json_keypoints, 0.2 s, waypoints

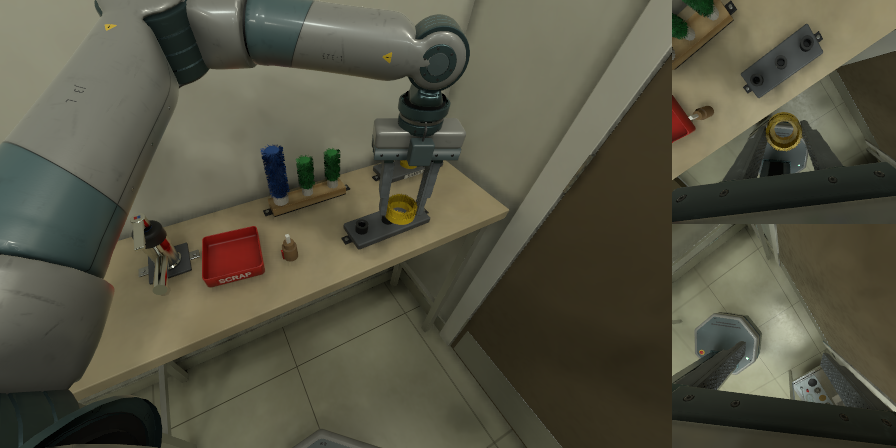R 334 -476 251, 0 0 -100, 0 -100 0, 128. L 545 2 188, 0 0 -100, 25 -97 0, 57. Base. Head 15 47. Camera 131 18 562, 66 18 -73, 26 -97 0
{"right": {"points": [334.5, -476.0, 370.9, 334.3, -401.7, 251.0, 334.3, -549.7, 250.7]}, "left": {"points": [545.5, 2.0, 308.3, 554.6, -35.2, 188.3, 535.3, 39.0, 188.3]}, "base": [0.0, 0.0, 0.000], "head": [0.260, 0.813]}

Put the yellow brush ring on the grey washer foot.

{"right": {"points": [334.5, -475.7, 370.9, 334.5, -401.6, 251.0, 334.4, -549.6, 250.8]}, "left": {"points": [593.9, 10.3, 267.2, 609.2, -22.1, 147.2, 579.3, 43.2, 147.3]}, "base": [0.0, 0.2, 0.000]}
